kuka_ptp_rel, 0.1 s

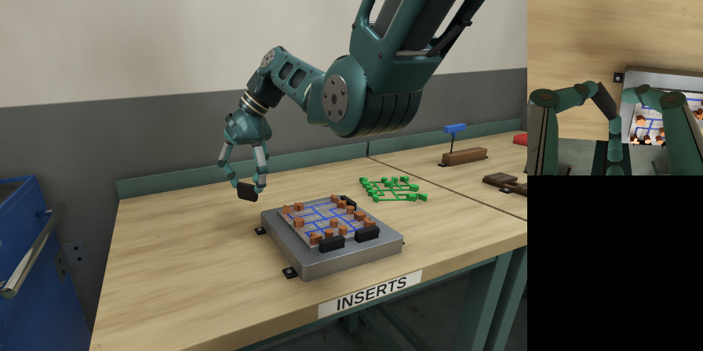R joints -4 26 78 36 -87 117, 545 95 123, 0 0 -100, -34 -94 0, 41, tips 0 -34 152, 16 9 148, -30 17 152. Torso joints 842. Base. Camera -48 224 366, 90 -24 -36, -27 -96 -5

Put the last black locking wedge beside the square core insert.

PTP_REL {A1 1.02, A2 -0.97, A3 1.64, A4 -0.01, A5 -0.55, A6 0.37}
GRIP(26.0)
